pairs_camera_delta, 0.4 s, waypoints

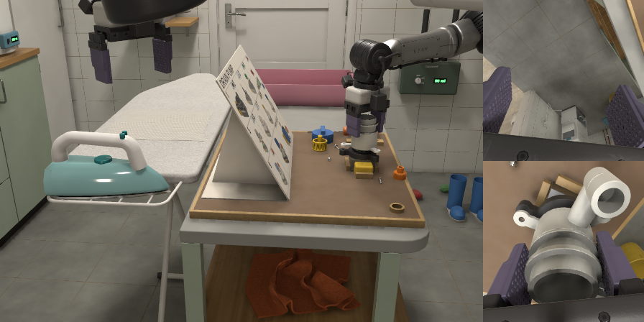R 298 -79 1254, 1 93 38, 88 -19 44, 61. L -170 -145 821, 1 93 38, 77 -25 59, 94. Base. Camera 523, -1 -93 -38

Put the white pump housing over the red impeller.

R: position x=+0 y=+9 z=+4 rotation rx=+0.5 ry=-0.1 rz=+0.1 grip=-10 | L: position x=+0 y=+0 z=+0 | base forward=+0 left=+0 turn_left=+0.0
